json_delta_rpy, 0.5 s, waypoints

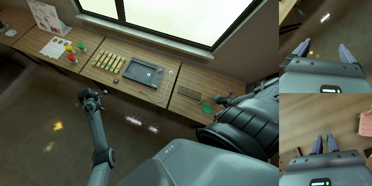R -6 -792 43, 17 -50 -85, -94 -33 1, 22. L 520 116 201, 0 -2 -100, -96 28 -1, 94. Base. Camera 204 -31 915, 28 -20 -94, -57 -82 0

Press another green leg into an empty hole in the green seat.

{"right": {"position": {"x": 2.1, "y": -6.7, "z": -12.6}, "rotation": {"roll": 0.3, "pitch": -0.3, "yaw": -0.6}}, "left": {"position": {"x": 0.0, "y": 0.1, "z": -0.1}}, "base": {"forward": -0.1, "left": -0.1, "turn_left": 0.0}}
